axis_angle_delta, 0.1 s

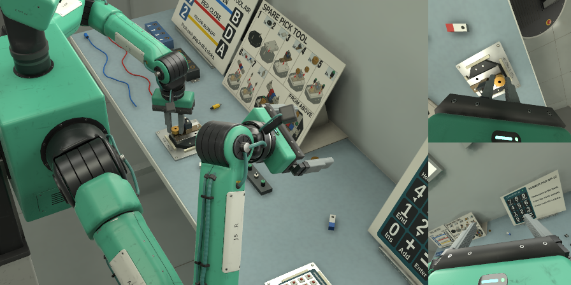R 434 -425 1360, 90 18 -40, 4 -94 -34, 110. L 432 209 936, 0 1 -100, -79 61 0, 23. Base. Camera -122 -1189 2125, 33 69 -64, 89 -45 -2

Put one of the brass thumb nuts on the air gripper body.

right position: 0.0 0.0 0.0
left position: 0.0 -0.1 -0.2; rotation: 0.00 0.00 -1.00 29.0; gripper: 0.0
base: 0.0 0.0 0.0
